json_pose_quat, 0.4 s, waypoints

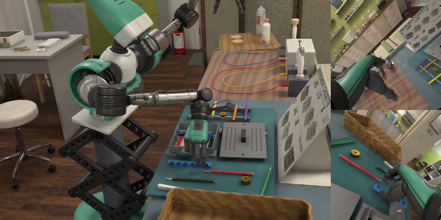R 533 -313 41, 3 -17 -98, 14 -97 17, 26, tips 15 26 124, 24 67 125, 7 68 125, -10 40 66, -21 39 60. L 481 280 410, 0 0 -100, -100 0 0, 96, tips 15 12 123, 21 -106 124, 4 -106 125, -13 -107 122, -28 -104 102. Base. Camera 893 -1366 765, -37 82 -43, 92 38 -8
{"right": {"position": [0.533, -0.313, 0.041], "rotation": [0.087, 0.993, 0.074, 0.007], "gripper": 0.026, "thumb": [0.015, 0.026, 0.124], "index": [0.024, 0.067, 0.125], "middle": [0.007, 0.068, 0.125], "ring": [-0.010, 0.040, 0.066], "little": [-0.021, 0.039, 0.060]}, "left": {"position": [0.481, 0.280, 0.410], "rotation": [0.001, 0.708, -0.707, 0.000], "gripper": 0.096, "thumb": [0.015, 0.012, 0.123], "index": [0.021, -0.106, 0.124], "middle": [0.004, -0.106, 0.125], "ring": [-0.013, -0.107, 0.122], "little": [-0.028, -0.104, 0.102]}, "base": [0.000, 0.000, 0.000]}

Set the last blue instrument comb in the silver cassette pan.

{"right": {"position": [0.532, -0.310, 0.037]}, "left": {"position": [0.480, 0.280, 0.409]}}
